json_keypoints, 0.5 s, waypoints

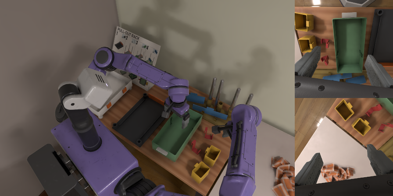R 473 -331 318, -1 0 -100, 50 87 0, 94. L 421 -75 297, 0 0 -100, 0 100 0, 94. Base. Camera -42 -464 1186, 39 50 -77, 74 -67 -5
{"right": {"points": [473.9, -331.2, 438.3, 444.7, -380.1, 318.2, 501.6, -281.3, 318.3]}, "left": {"points": [421.0, -75.4, 417.3, 420.5, -18.3, 297.4, 420.7, -132.3, 297.3]}, "base": [0.0, 0.0, 0.000]}

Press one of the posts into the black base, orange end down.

{"right": {"points": [470.7, -331.0, 439.7, 441.9, -379.9, 319.5, 498.8, -281.1, 319.8]}, "left": {"points": [417.9, -75.3, 418.6, 417.8, -18.3, 298.6, 418.0, -132.3, 298.6]}, "base": [29.5, 0.0, 0.015]}
